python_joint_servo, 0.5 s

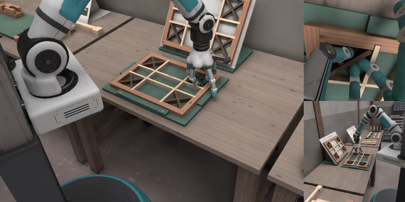R joints 1 40 105 0 35 -160, 583 -9 33, 0 0 -100, -93 36 0, 12, tips 0 -15 145, 89 -29 145, 7 11 144, -8 12 146, -90 -30 144. Torso joints 622. Base. Camera -15 -822 769, 33 70 -63, 87 -48 -8
arm.servo_j([0.017, 0.703, 1.825, -0.001, 0.616, -2.785])
arm.gripper.move(0.012)
arm.move_thumb(0.000, -0.015, 0.145)
arm.move_index(0.089, -0.029, 0.145)
arm.move_middle(0.007, 0.011, 0.144)
arm.move_ring(-0.008, 0.012, 0.146)
arm.move_little(-0.090, -0.030, 0.144)
torso.move(0.622)
base.move(0.000, 0.000, 0.000)

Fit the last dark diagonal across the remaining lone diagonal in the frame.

arm.servo_j([0.018, 0.685, 1.831, -0.003, 0.627, -2.783])
arm.gripper.move(0.034)
arm.move_thumb(0.000, -0.022, 0.146)
arm.move_index(0.102, -0.033, 0.137)
arm.move_middle(0.018, 0.023, 0.148)
arm.move_ring(-0.016, 0.021, 0.147)
arm.move_little(-0.105, -0.034, 0.135)
